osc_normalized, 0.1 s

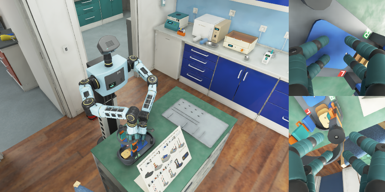R 587 -263 298, -4 -9 -99, 90 -44 0, 39, tips 18 -28 130, 19 27 131, -19 18 131, -19 -15 131. L 536 -127 61, 24 -39 -89, 46 -76 45, 24, tips 19 20 132, 19 -20 131, -19 -20 131, -19 20 131. Base. Camera 1158 -712 1314, -52 53 -67, 71 70 -1

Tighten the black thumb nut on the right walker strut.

[0.000, 0.000, 0.000, 0.000, 0.000, 0.000, 0.29, 0.001, 0.021, 0.007, 0.000, -0.019, 0.001, 0.000, 0.000, 0.000, 0.000, 0.000, 0.000, 0.000, 0.000, 0.000, 0.000, 0.000, 0.000, 0.40, 0.000, 0.000, 0.000, 0.000, 0.000, 0.000, 0.000, 0.000, 0.000, 0.000, 0.000, 0.000, 0.000, 0.000, 0.000]
